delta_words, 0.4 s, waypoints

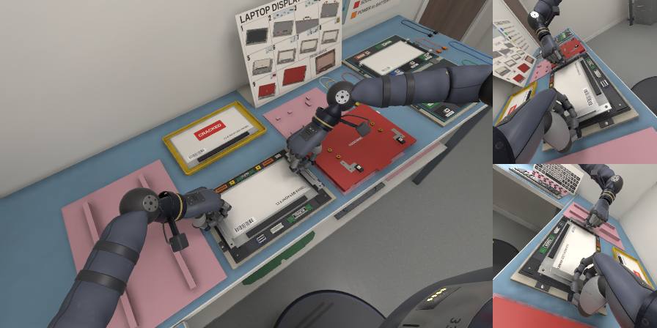R 128 618 412, 1 99 -15, -89 -7 -45, 0, tips 18 39 106, 20 53 107, 7 45 62, -10 43 56, -22 42 51. L -104 618 259, 15 99 -7, -77 7 -64, 0, tips 17 -39 106, 19 -54 107, 7 -45 62, -10 -42 56, -22 -42 51. Base. Camera 634, -4 82 58, 100 5 0

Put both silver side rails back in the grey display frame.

R down 5 away 1 tipaway 0t501512493i501489493m500500500r500500500l500500501 L left 1 down 4 tipaway 1 tipright 1 open 1t502488492i503511493m500500500r500500500l501500500 B500500500
